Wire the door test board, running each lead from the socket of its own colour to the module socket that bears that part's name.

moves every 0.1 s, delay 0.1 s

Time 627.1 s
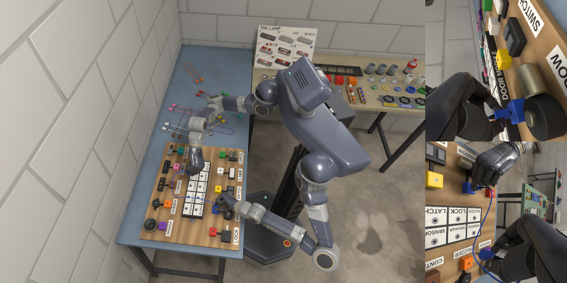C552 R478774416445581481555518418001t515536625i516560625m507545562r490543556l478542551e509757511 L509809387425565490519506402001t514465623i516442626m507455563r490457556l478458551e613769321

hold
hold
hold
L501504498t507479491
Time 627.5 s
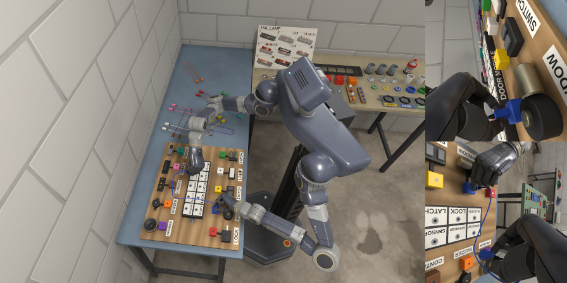C552 R477774416445581481555518418001t515536625i516560625m507545562r490543556l478542551e509757511 L510809387425565490519506402001t514464623i516442626m507455563r490457556l478458551e613769320

L501501500
Rt501518493i503481492 L500499501
L501498501i505527487
L501498501
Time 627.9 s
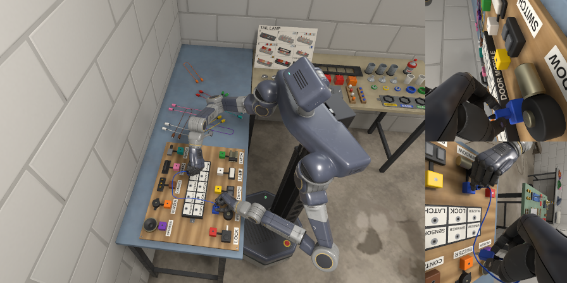C552 R477774415445581481555518418001t515536625i516560625m507545562r490543556l478542551e509757511 L509809387426566489519505402001t515465623i516442626m507455563r490457556l478458551e613770321

hold
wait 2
Lt502488496i501514495
Lt499500500i499500500
Lt500501500i500498500
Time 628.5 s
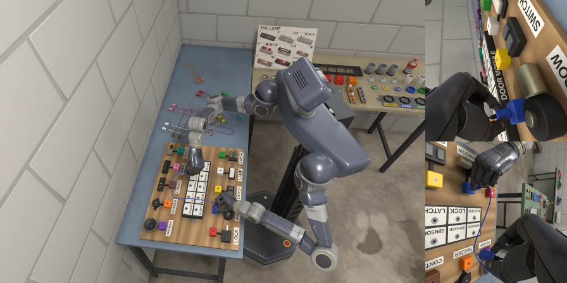C552 R477774415445581481555518418001t514536625i516559625m507545562r490543556l478542551e509757511 L509809387426566489519505402002t516466623i516443626m507455563r490457556l478458551e613771321

Lt501502500i501497500
Lt501503500i501497500
Lt500506500i499493500m500500502r500501502l500501501
Lm500503504r500504504l501503503
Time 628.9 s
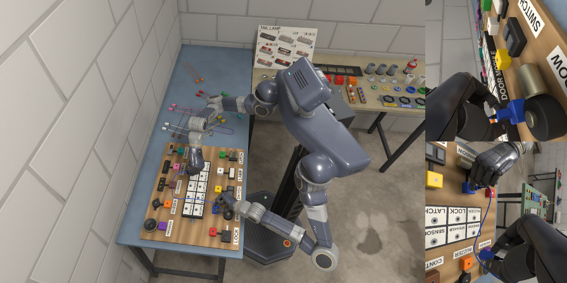C552 R477774415445581481555518418001t514536625i516559625m507545562r490543556l478542551e509757511 L509808387426566489519505402007t516469624i517439626m507455563r490457556l478458551e613771321

Lt499502500m500501507r500501505l500502504
Lt499500501m500500504r500501503l501502506
Rt503518494 Lm500500503r500499505
Lm500500502l501500504
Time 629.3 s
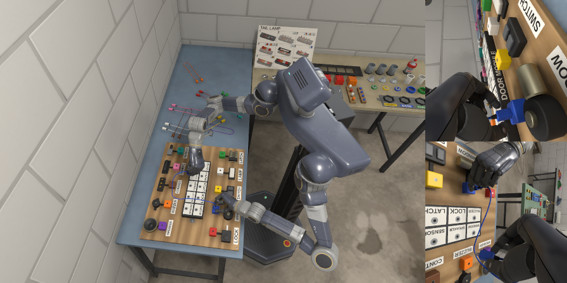C552 R477774415445581481555518418001t514536625i516559625m507545562r490543556l478542551e509757511 L509809387426566489519505402013t515473624i516433626m507456569r490459561l478461556e613771321

Ll500500502
Lm500500502r500500502l500500502
Lm499500502
Lm499500502
R501502496499501501500 L504498501m500500502r500501501
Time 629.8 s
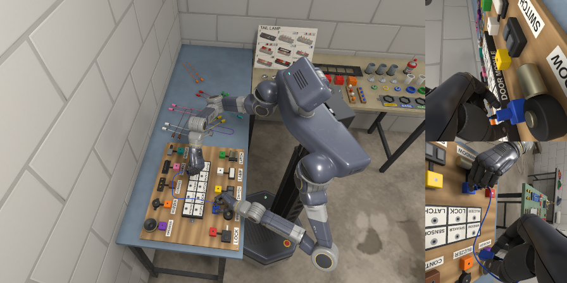C552 R477774415445581481555518418001t515535625i516559625m507545562r490543556l478542551e509757511 L509809387426566489519505402012t515472625i516433626m506457572r490459565l478461559e613771321

R500506489497503502500 L509496502m500500502e509501503
R499512477493505505500 L516490503m500499502
R499519464489508508500 L524481504
R499524456487509509500 L522473507501499500500
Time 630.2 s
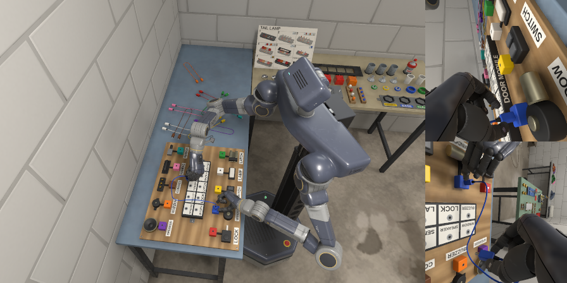C552 R476777410441578480550516415001t515535625i516559625m507545562r490543556l478542551e510761508 L513806388426566489519505402012t515472625i516433626m506457574r490460566l478461560e617770322

R499526455486509509500 L511469512502498500500e502505505
R498528463488507508500 L497469516502498501500e486516509
R498531476491503505500 L484471516501496503500e478529521
R498532488494499501500 L481477513499495505500
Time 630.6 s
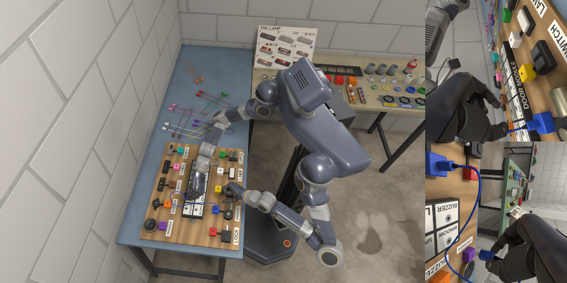C552 R475789390429565474537504407001t515535625i516559625m507545562r490543556l478542551e517774498 L517792393425565488522508403013t515472625i516433626m506456574r490460566l478461560e619772325

R497531498496496499500 L486483508497496505500
R498525503497496498500 L493489503498498504500
R500517502498497499500 L498495501499499502500
R501510501499498499500
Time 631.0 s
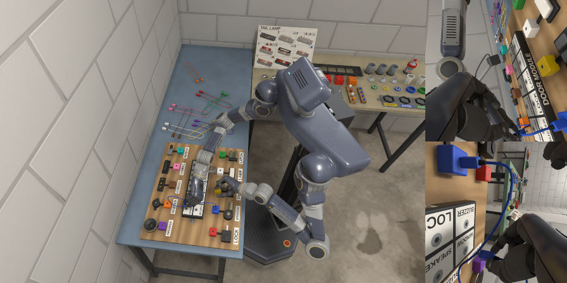C552 R474801388431564468541498409001t515535625i516559625m507545562r490543556l478542551e522778499 L511786396423561483527507404013t515472625i516433626m506456574r490460566l478461560e612782334

Rt503519493i503483493
hold
hold
L501500500
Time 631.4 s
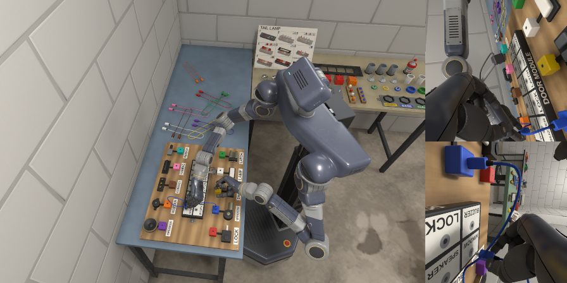C552 R474804388432565466542497410001t515536625i516559625m507545562r490543556l478542551e522778500 L511785396422561482527507404013t515472625i516433626m506456574r490460566l478461560e611782334

R501500500
R501501501502500499500
R502501501504500498500
R501502501
R501503501
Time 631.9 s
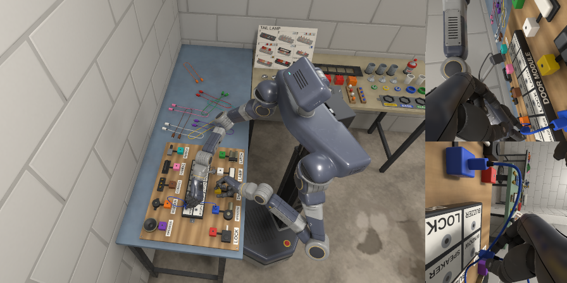C552 R474804388433567468542499409001t515536625i516559625m507545562r490543556l478542551e521777500 L511785396422561482527507404013t515472625i516433626m506456574r490460566l478461560e612782334

R501504501
R501504500
R501504500
R501504500
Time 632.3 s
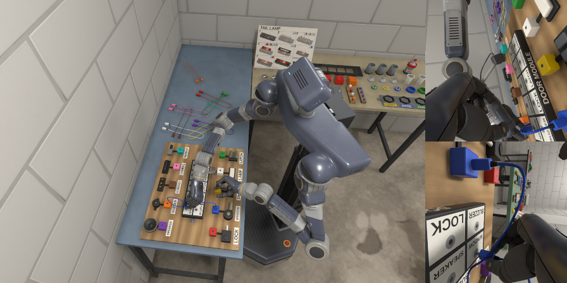C552 R474806388433567468542499409001t515536625i516559625m507545562r490543556l478542551e521778499 L511785396422561482527507404013t515472625i516433626m506456574r490460566l478461560e612782334

hold
hold
Rt503519493
R500503501
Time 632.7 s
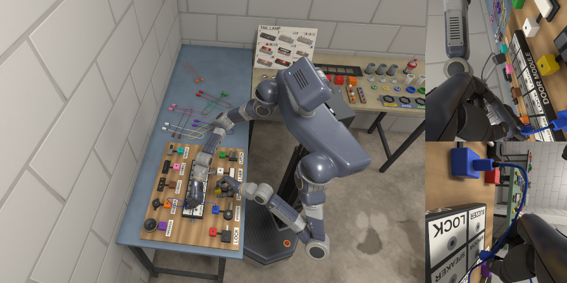C552 R474806388433567468542499409001t514536624i516559625m507545562r490543556l478542551e521778499 L511785396422561482527507404013t515472625i516433626m506456574r490460566l478461560e612782334

R500504502
R499506503
R499507504501500499500
R499508504
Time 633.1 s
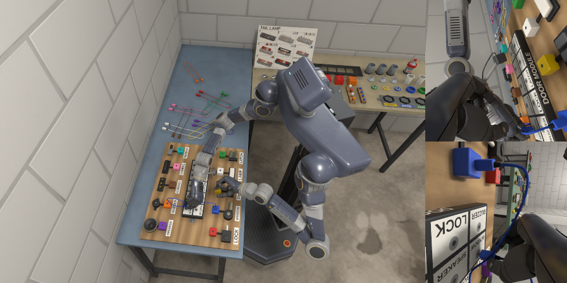C552 R474807388433567468543499410001t513537624i516560625m507545562r490543556l478542551e522778500 L511785396422561482527507404013t515472625i516433626m506456574r490460566l478461560e611782334

hold
R498506502
hold
hold
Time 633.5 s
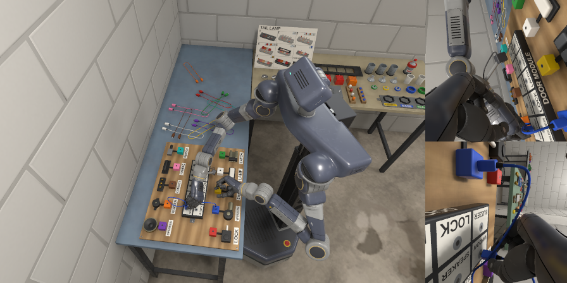C552 R474807389433567467543499410000t512537624i516560625m507545562r490543556l478542551e522778500 L511785396422560482527507404013t515472625i516433626m506456574r490460566l478461560e611782334

hold
R499503501
R500502500
R500501500
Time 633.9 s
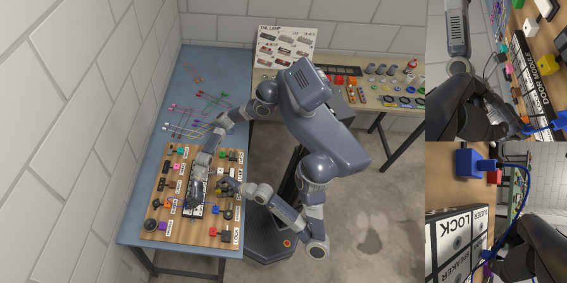C552 R474807389433567467543499410000t512537624i516560625m507545562r490543556l478542551e522778500 L511785396422561482527507404013t515472625i516433626m506456574r490460566l478461560e611782334

R500500500
hold
hold
Ri503482493
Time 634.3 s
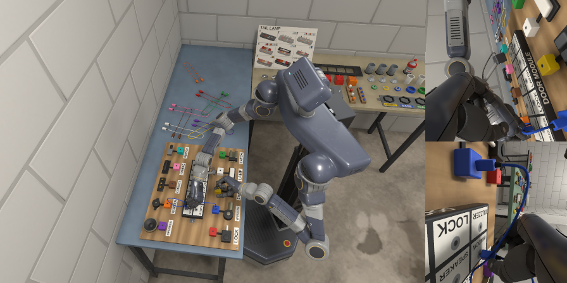C552 R474807389434568468543499410000t512537624i516560625m507545562r490543556l478542551e521778500 L511785396422561482527507404013t515472625i516433626m506456574r490460566l478461560e611782334

Rt504512496i502487496m500500502r500499502l500499501
Rt503502499i501496499m500499507r500498506l501498505
Rt503494500i500502500m500498508r500499506l500499506
Rt503494500i500503500m499499506r500498508l501498507
Rt502494500
R501499501t500497500i499502500m500500502
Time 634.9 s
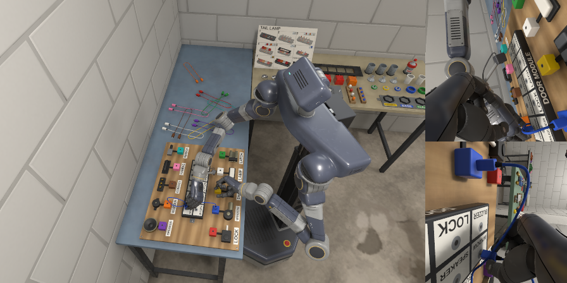C552 R474807389434568468543499409005t515533624i516562625m507543570r490541562l478540557e521778499 L511785396422561482527507404013t515472625i516433626m506456574r490460566l478461560e611782334

Ri499500500m500500502
Rt500501500m500500502r500500501
Ri500499500m500500502
Rm500500502
R501499500
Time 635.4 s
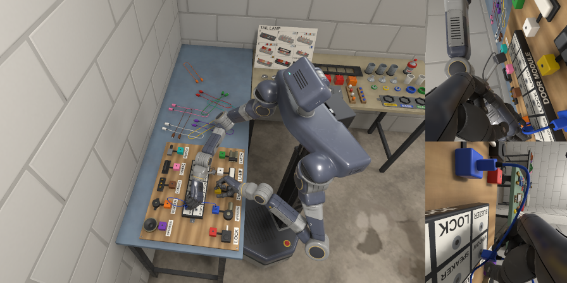C552 R474807389434568468543499409008t515531624i515563625m506543573r490540566l479539559e522778500 L511785396422561482527507404013t515472625i516433626m506456574r490460566l478461560e612782334

R500495498
R498491497
R498490496
R498491497
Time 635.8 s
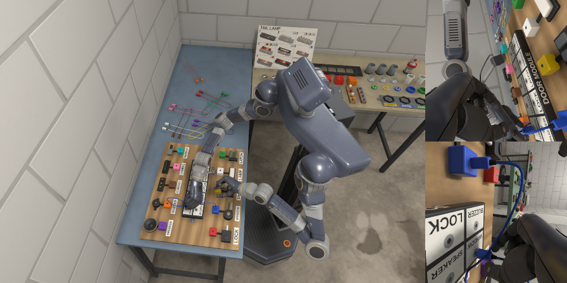C552 R473805388434568468542499409007t515531624i515563625m506543574r490540566l479539559e520777499 L511785396422561482527507404013t515472625i516433626m506456574r490460566l478461560e612782334

R499495498
hold
R501499501
R501499501
hold
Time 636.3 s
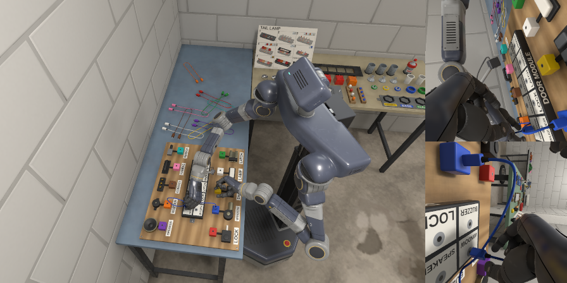C552 R473803387434568468543499409007t515531624i515563625m506543574r490540566l479539559e519776498 L511785396422561482527507404013t515472625i516433626m506456574r490460566l478461560e612782334

hold
R501500501
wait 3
Rt500504500i501495500
hold
hold
Rt500503500i500496500
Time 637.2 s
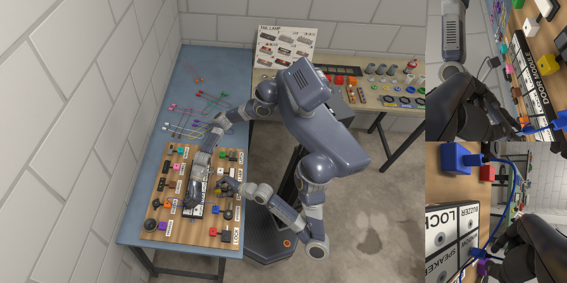C552 R473803387434568468543499409003t515533624i516560625m506543574r490540566l479539559e519776498 L511785396422561482527507404013t515472625i516433626m506456574r490460566l478461560e612782334

Rt500503500
Rt499500500i500499500
Rt500506498i501493497m500500499r500500499l500501499
Rt501513496i502486495m500500497r500500497l501501498
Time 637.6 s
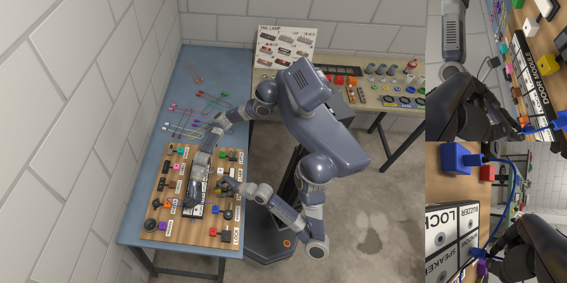C552 R473803387434568468543499409000t515536624i516556626m506543574r490540566l479539559e519776498 L511785396422561482527507404013t515472625i516433626m506456574r490460566l478461560e612782334

Rt502518494i503483493l501500497
Rt501513495i502488495m500500497r500500497l501501497
Rm500500497r500500497
Rt501504499i501496499m500500497r500500497l500500498
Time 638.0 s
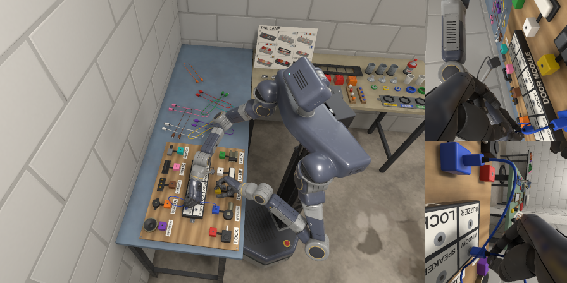C552 R473803387434568468543499409000t515542622i517550623m506543571r490540563l479539556e519776498 L511785396422561482527507404013t515472625i516433626m506456574r490460566l478461560e612782334

Rt501502500i501498500m500500497r500500497l500500498
Rt500497501i499504501m500500505r500500504l500499504
R500501501t501503499i500498499m500500504r500501504l500500503
R500503501t500498501i499504501m500501506r500501504l500499505
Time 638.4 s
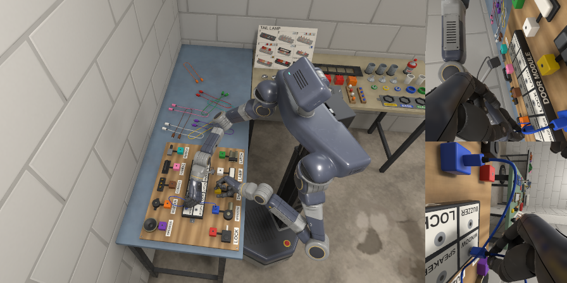C552 R473803387434568468543499409000t515540623i517552625m507543569r490540561l479540555e519776498 L511785396422561482527507404013t515472625i516433626m506456574r490460566l478461560e612782334

R500504501m500500502r500500502l500500502
R501503501m500500502
Rt501498501
R501500500500500500500
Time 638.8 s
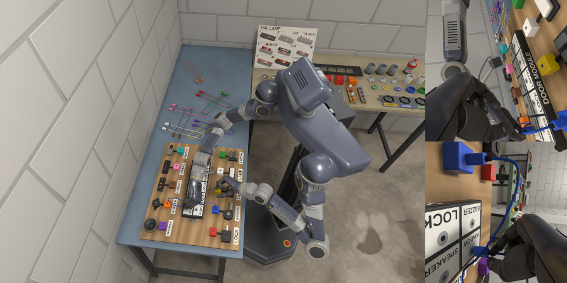C552 R472804387433567468542499409000t514538624i516556625m507543574r490540565l478539559e519776498 L511785396422561482527507404013t515472625i516433626m506456574r490460566l478461560e612782334

Ri500501500
hold
R501500501t500501500
hold
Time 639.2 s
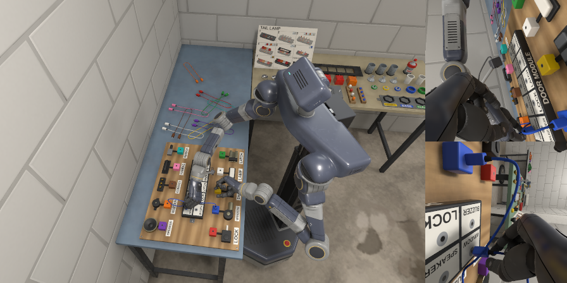C552 R472804387433567468542499409000t515537625i516556625m507543574r490540566l478539559e519776498 L511785396422561482527507404013t515472625i516433626m506456574r490460566l478461560e612782334

Rt500498500i500502501
Rt500490499i499511500
R501499500t500490500i499513500
Rt500492500i499513499
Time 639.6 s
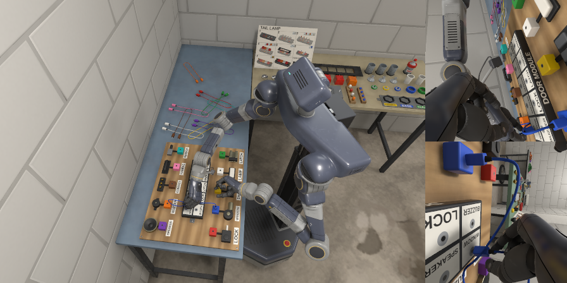C552 R472804387433568468542499409004t515533624i516561626m507543574r490540566l478539559e519776498 L511785396422561482527507404013t515472625i516433626m506456574r490460566l478461560e612782334

Ri499505500
Ri500499500
Ri500496500
R500498501
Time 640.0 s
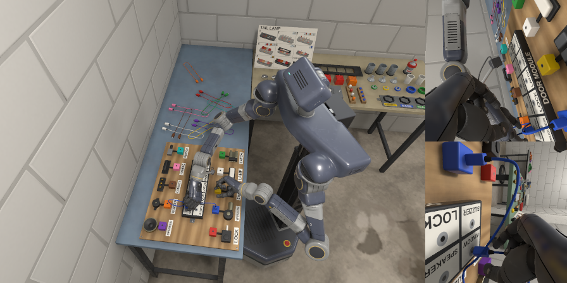C552 R472804387433568468542499409014t515528625i515569625m507543574r490540566l478539559e519776498 L511785396422561482527507404013t515472625i516433626m506456574r490460566l478461560e612782334

hold
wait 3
R502499500
hold
hold
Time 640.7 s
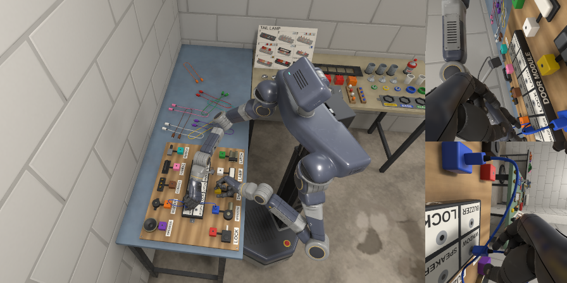C552 R472804387433567468542499409013t515527625i515567625m507543574r490540566l478539559e519776498 L511785396422561482527507404013t515472625i516433626m506456574r490460566l478461560e612782334

R501501500
R502502501
R503504502500500501500
R503506502
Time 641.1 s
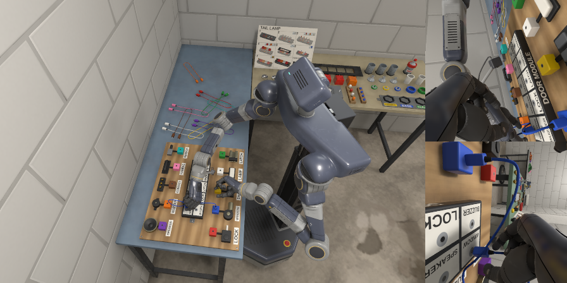C552 R473804387433568468542499409013t515527625i515567625m507543574r490540566l478539559e519777498 L511785396422561482527507404013t515472625i516433626m506456574r490460566l478461560e612782334

R503505501
R502503501
R502502501
hold
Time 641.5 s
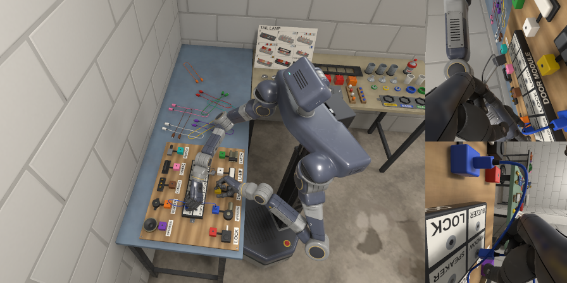C552 R473807388433567468542499409013t515527625i515567625m507543574r490540566l478539559e521778499 L511785396422561482527507404013t515472625i516433626m506456574r490460566l478461560e612782334

hold
hold
Rt500505500i500496500
hold
Rt500505500i500496500
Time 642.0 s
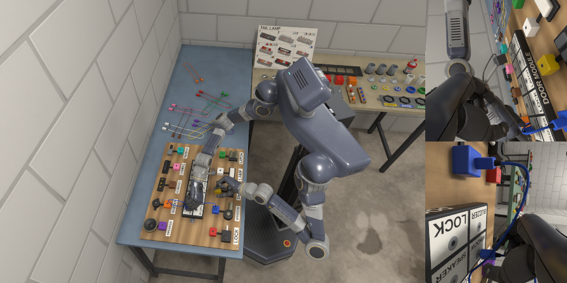C552 R474807388433567468542499409010t515529625i515565625m507543574r490540566l478539559e521778499 L511785396422561482527507404013t515472625i516433626m506456574r490460566l478461560e612782334

Rt500505500i501495500
Rt500505500
Rt500505500i501495500
Rt500502499i500498499
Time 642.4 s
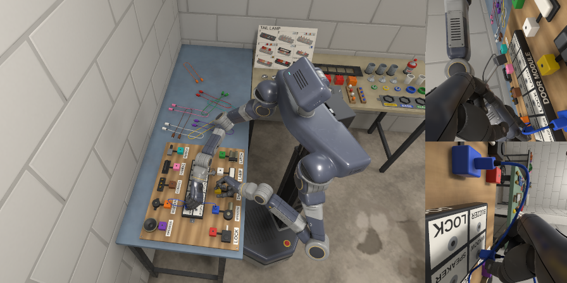C552 R474807388433567468542499409003t515534625i516561626m507543574r490540566l478539559e521778499 L511785396422561482527507404013t515472625i516433626m506456574r490460566l478461560e612782334

Rt501509497i501490497m500500499r500500499l501500499
Rt501516494i502483494m500500497r500500497l501500497
Rt502521493i503480493
Rt502520493m500500497r500500497
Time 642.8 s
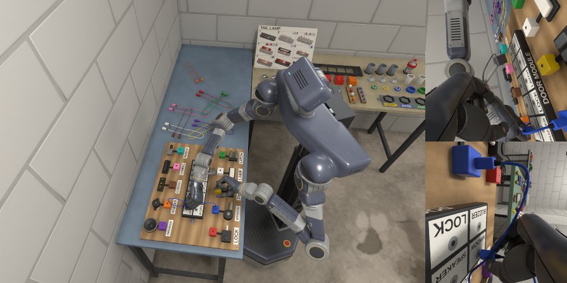C552 R473807388433567468542499409001t515536624i516559625m507543573r490540564l479539558e521778499 L511785396422561482527507404013t515472625i516433626m506456574r490460566l478461560e612782334

Rm500500497r500500497l501500498
Rm500500497l501501498
Rm500500497r500500497l501501498
Rm500500497r500500497l500500498
R500501502t503525490i505476490m500500497l500500498
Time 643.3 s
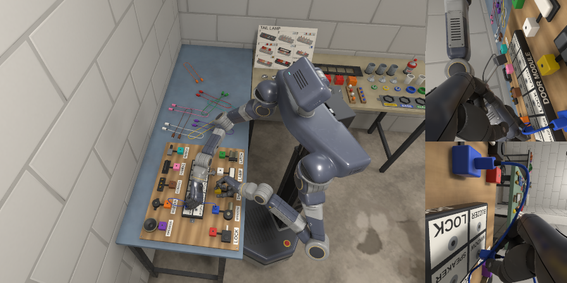C552 R474807388433567468542499409000t515536624i516559626m507544569r490540560l479540555e521778499 L511785396422561482527507404013t515472625i516433626m506456574r490460566l478461560e612782334

R498503504t503526489i505474489m500500497r500501498l500500498
R497506506501500500500i505474488m500500497l500501498
R497508507t503526489m500500497r500501499
R497511507501500500500i505473488m500501498r499501499l500501499
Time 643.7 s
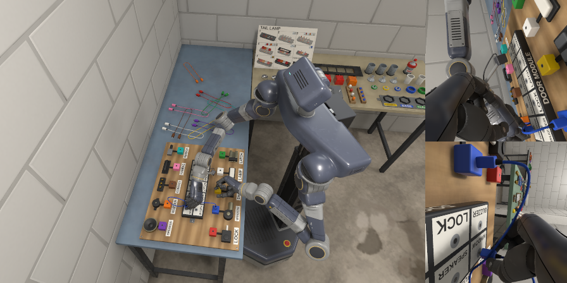C552 R473807389433567468543499410000t515537624i515560626m507544565r490540558l479540552e521778499 L511785395422560482527507404013t515472625i516433626m506456574r490460566l478461560e612782334

R497511506
R497511505
Rr500501499l500501499
hold
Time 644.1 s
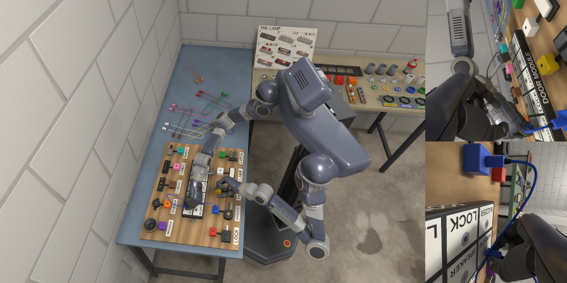C552 R473810389433566467543499410000t515539624i515562626m507545563r490541557l478541551e522778500 L511785395422561482527507404013t515472625i516433626m506456574r490460566l478461560e612782334

hold
hold
hold
R499500503
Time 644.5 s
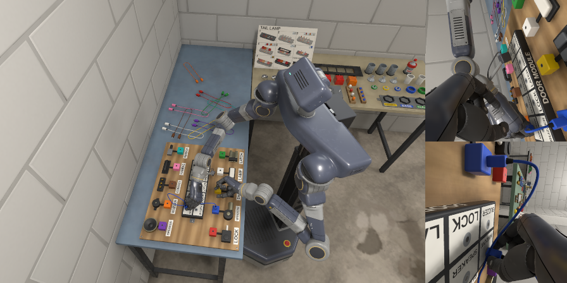C552 R473810389433567467543499410000t515540623i516563626m507545563r490542556l478542551e522778500 L511785395422561482527507404013t515472625i516433626m506456574r490460566l478461560e611782334

R500498502
R500496501
R501496500
R501496501
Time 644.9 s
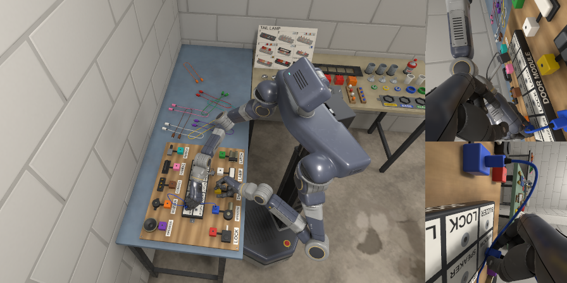C552 R473810389433567468543500410000t516540624i516563626m507545563r490542556l478542551e522778500 L511786395422561483527507404013t515472625i516433626m506456574r490460566l478461560e611782334

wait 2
R501496501
R501495501
hold
R501494501
hold
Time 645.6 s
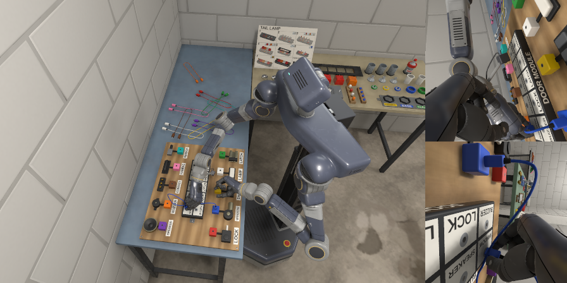C552 R473810389433567469543500410000t516539624i516562626m507545563r490542556l478542551e522778500 L511785395422561482527507404013t515472625i516433626m506456574r490460566l478461560e612782334

hold
hold
R502499501500500500500
hold
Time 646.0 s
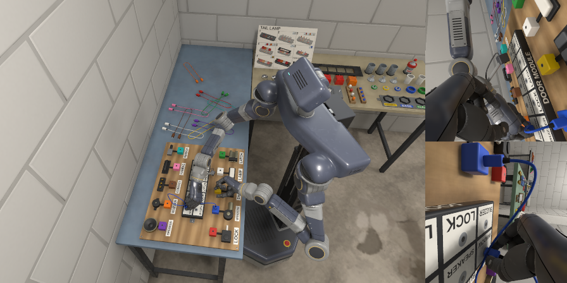C552 R473809389433567468543500410000t517539624i516562626m507545563r490542556l478542551e522778500 L511785395422561482527507404013t515472625i516433626m506456574r490460566l478461560e612782334

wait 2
Ri504470487r500501500
Rt500518492i503476490m500500501r500501501l500499501
Rt499503498i501490496m500498504r500498503l501498505
Rt498491500i499502499m499499509r500498505l501497506
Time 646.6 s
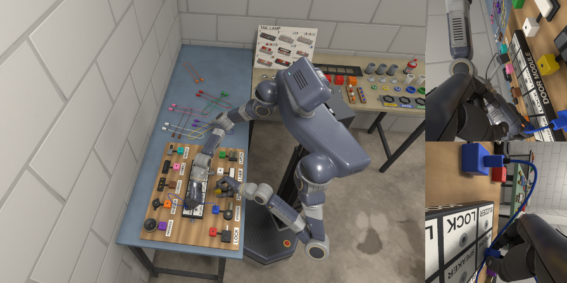C552 R473810389433567469543500410000t516539624i515562626m507545564r490543557l478541551e522778499 L511785395422561482527507404013t515472625i516433626m506456574r490460566l478461560e612782334

Rt499489500i500505499m499499506r500498508l501498507
Rt499488501m500500504
Rt500493501i500504500m500500502r500500504
Rt500498500i500501500m500500502r500500502l500500501
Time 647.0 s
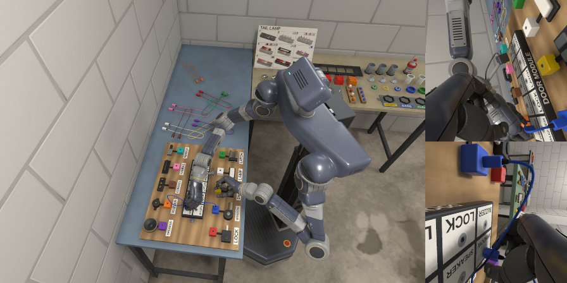C552 R473809389433567468543500410012t515527624i515566625m506543571r490540565l479539559e522778499 L511785396422561482527507404013t515472625i516433626m506456574r490460566l478461560e612782334

Rm500500502
Rt500501500m500500502
Rt500501500
Rt501510498i501491498m500501500r500500499l500501499
